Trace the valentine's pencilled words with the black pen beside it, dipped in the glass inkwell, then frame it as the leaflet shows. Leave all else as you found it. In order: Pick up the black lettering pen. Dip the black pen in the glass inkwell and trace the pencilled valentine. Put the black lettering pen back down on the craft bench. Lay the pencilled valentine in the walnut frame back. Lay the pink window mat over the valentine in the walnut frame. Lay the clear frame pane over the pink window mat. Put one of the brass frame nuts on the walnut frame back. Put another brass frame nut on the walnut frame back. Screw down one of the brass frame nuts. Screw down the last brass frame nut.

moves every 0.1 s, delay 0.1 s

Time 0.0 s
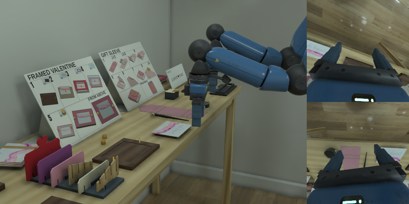C516 R564609669500600500480500402094e639576660 L538612571500600500480500402094e615573557

hold
L508499497500500501500
L521499492500500502500
L532499488501500504500
L539498485501500504500
L542498484501500504500
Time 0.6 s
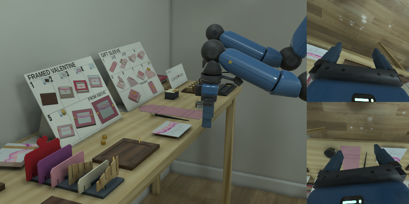C516 R564609669500600500480500402094e639576660 L551611566495600501480500402094e628580554

L543499484501500505500
L543499484501500505500
L542499484501500504500
L542499485501500504500
L542499484501500504500
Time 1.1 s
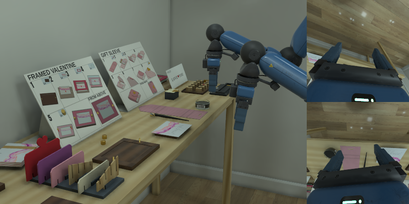C516 R564609669500600500480500402094e639576660 L574611557486599503480500402094e655586549

L538499485501500504500
L533499487500500503500
L522499492500500502500
L509500497
hold
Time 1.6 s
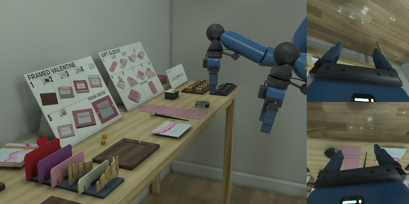C516 R564609669500600500480500402094e639576660 L589610552480598504480500402094e673586549

L499500500
hold
B501502499
R501499500 B504507496
B508514493
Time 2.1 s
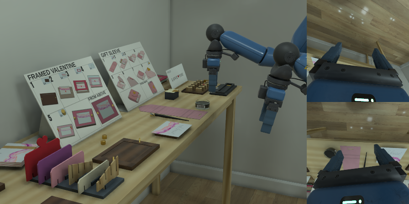C516 R564609669500600500480500402094e639576659 L588610552481598504480500402094e672586548

B513521489
B517527485
B520533482
B524539479
B527544476
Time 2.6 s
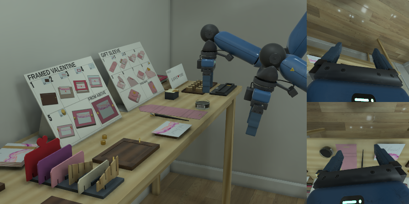C516 R556609663500600500475500403094e632576651 L575610545481598505475500403094e661586539

B530548474
B532551472
B534554470
B535557468
B537559467
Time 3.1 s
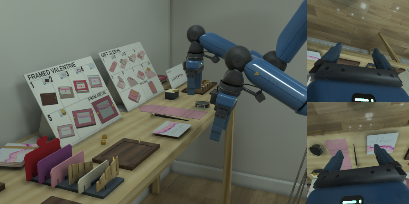C516 R539609653500600500464500407094e612576631 L543610534482598507464500407094e625586516

B538559467
B537559468
B537559468
B536557468
B535555469
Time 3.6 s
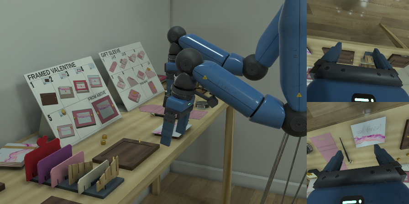C516 R520609644500600500452500412094e589576614 L509610525483598510452500412094e588586498

B532552471
B530549473
B528545476
B525540478
B521534481
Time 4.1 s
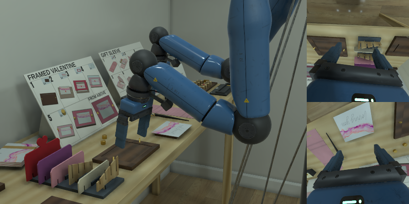C516 R504609639500600500444500417094e570576602 L481610522484598511444500417094e557586487

B517528484
B513522488
B509516492
B505509495
hold
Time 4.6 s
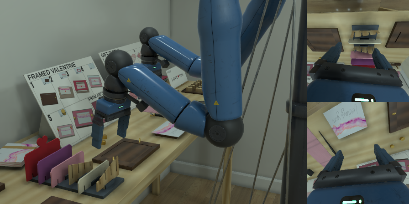C516 R497609638500600500440500420094e561576598 L469611522485598512440500420094e544586483

hold
hold
hold
hold
hold
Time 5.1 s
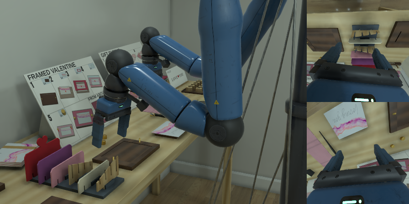C516 R498609638500600500440500420094e561576598 L470610522484598512440500420094e544586483

R501502504499509500491
R504505509499519501486
R505507512498526501500
R505509514498529501480
R505509515498531502500
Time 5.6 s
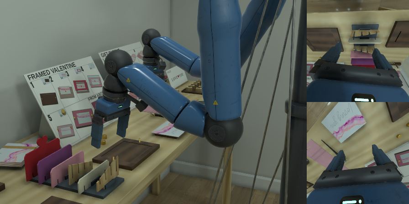C516 R499612643498600498416497446074e562575600 L469610522484598512440500420094e544586483

R505509514498531502490
R505509514498531501500
R505508514498531501494
R505508515498531502500
R505509515498531502495
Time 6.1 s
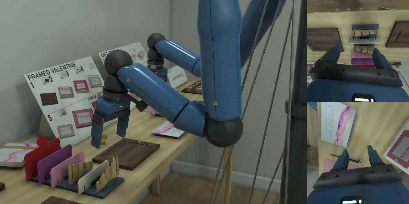C516 R502617651493600496400494503058e565576603 L469610522484598512440500420094e544586483

R505509515498531501500
R505509515498531501489
R505508515498530502500
R505508514498531502495
R505508515498531502500
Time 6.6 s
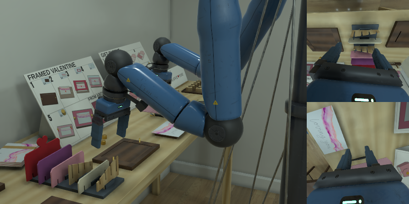C516 R504622659488599497419492558037e567575605 L469610522484598512440500420094e544586483

R505509515498531501495
R505509515498531501500
R505509515498531501496
R505509516498531502500
R505508515498531502500
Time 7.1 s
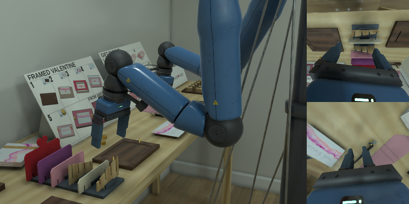C516 R507627668485599500466494594028e568575608 L469610522484598512440500420094e544586483

R506508515498531501500
R506509516498531501500
R505509516498531501500
R505508515498530501500
R505507513499527502500
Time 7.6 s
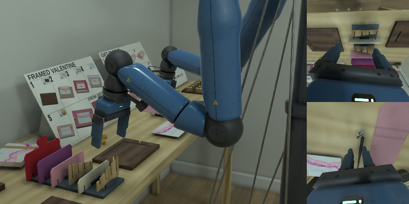C516 R510632676485599505524499597028e569574611 L469610522484598512440500420094e544586483

R504506510499522501500
R503503506499512500500
R501500502500504500500
hold
hold
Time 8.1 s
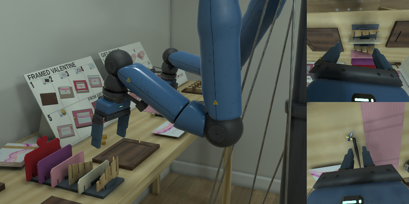C516 R511634679485599507544500590028e569573612 L469610522484598512440500420094e544586483

R500500500
hold
R498503500
R495509498500499500500
R493514498
R494515498
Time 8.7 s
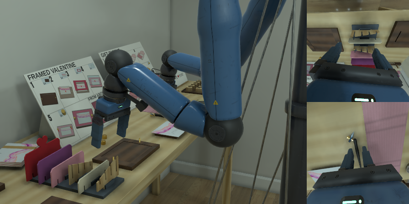C516 R510637679485599507543500590028e568573612 L469610522484598512440500420094e544586483

R496513499
R498511499
R500509500
R500508500
R500505500
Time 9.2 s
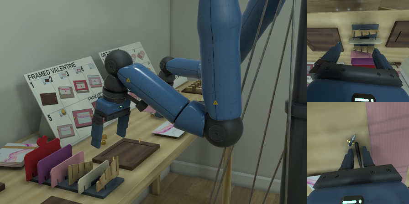C516 R508644679485599507543500590028e566572613 L469610522484598512440500420094e544586483

R500503500
R500503500500499500500
hold
R500503500500500500472
hold
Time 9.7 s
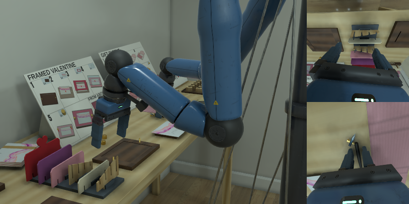C516 R508644679485599507542500591028e566572613 L469610522484598512440500420094e544586483

hold
hold
hold
hold
hold
hold
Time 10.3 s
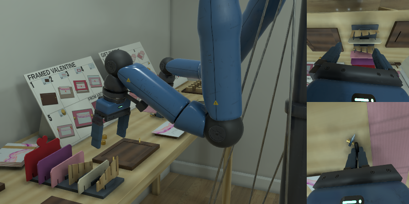C516 R508644678485599507542500591010e566572613 L469610522484598512440500420094e544586483

R501492501
R502483501501499500500
R505479504503494499500
R510481506506487497500
R513486509510480495500
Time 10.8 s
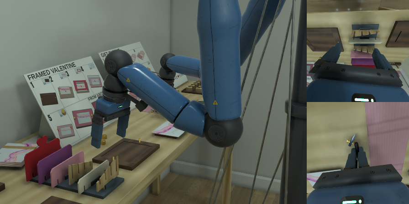C516 R509638679485599509539498592010e568573612 L469610522484598512440500420094e544586483

R516492512512475494500
R518495514513473494500
R518495515514473494500
R518495514514473493500
R517495513514473493500
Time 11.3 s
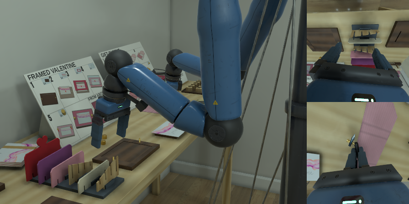C516 R519633687487596527488472595010e574578606 L469610522484598512440500420094e544586483

R517495513513473494500
R517495513513473493500
R516494513514473493500
R516494513514473494500
R516494513514473494500
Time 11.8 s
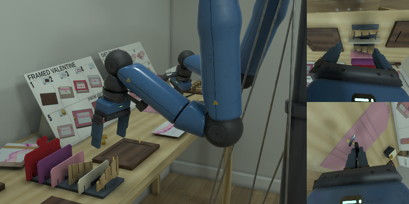C516 R528630694481588543440455566010e582581601 L469610522484598512440500420094e544586483

R516494513514473493500
R516494512513473493500
R516495512513472494500
R515495512514472494500
R515494511514473493500
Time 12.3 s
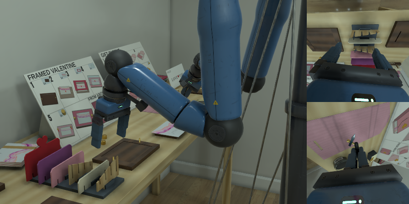C516 R536627701466579550413453515010e588583598 L469610522484598512440500420094e544586483

R515494511514473493500
R516494511514473493500
R516494511514473493500
R515495510513473493500
R515495510513472493500
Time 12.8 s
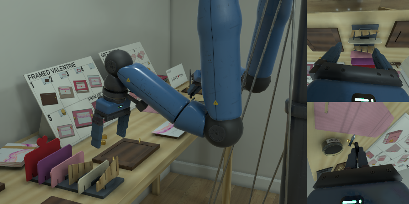C516 R545624707450571549415468459010e592582601 L469610522484598512440500420094e544586483

R516495510513472493500
R516495509513473494500
R515495509514473494500
R514496508512476494500
R512496506510480495500
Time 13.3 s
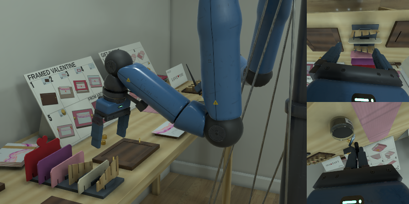C516 R553621712436567536445492417010e596578612 L469610522484598512440500420094e544586483

R507498503506489497500
R502499501
hold
hold
R492505504500499500500 L505503514502502497483
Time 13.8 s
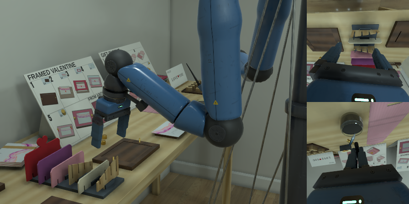C516 R556621714433567532457500410010e597577615 L469610522484598512440500420094e544586483

R485510509 L510507530504503494473
R485514510 L512509540505504491500
R489517507 L514511545506505490461
R495518503 L515511548507506489500
R499515500 L516510548507506489480
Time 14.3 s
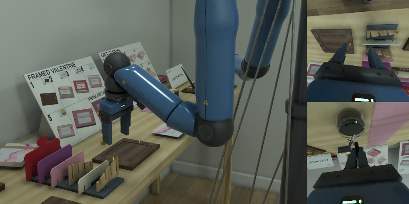C516 R549628717433567531458500409010e595574621 L475615541499598520436515425050e536587486

R500509499 L516510547507506489500
L516510547507505490480
L515510547507505490500
R500500500 L515510548507506489485
L515510548507506489500
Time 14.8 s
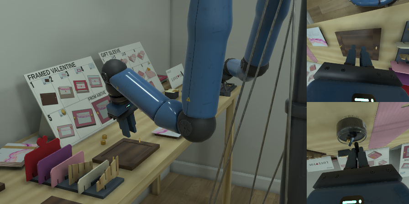C516 R549631717433567531458500409010e594574621 L484621567521593531433536435010e526586496

R500498500 L515510547507505489494
R501491500 L516509547507505489500
R501483499 L515509547507505490500
R500476499 L515509547507505490500
R498472496 L515509547507505489500
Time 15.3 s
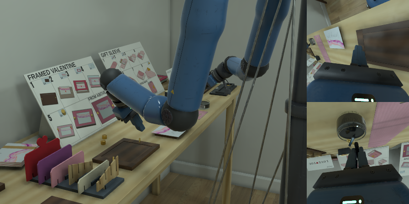C516 R550626717433567531458500409010e595575619 L492626593542582538437557447000e516582510

R494475483500502500500 L514509547507505489500
R488481468501505501500 L514508546507505490500
R484486458501506502500 L512507540507505491500
R483489453501507502500 L509505532506504493500
R483492451501507502500 L505503518
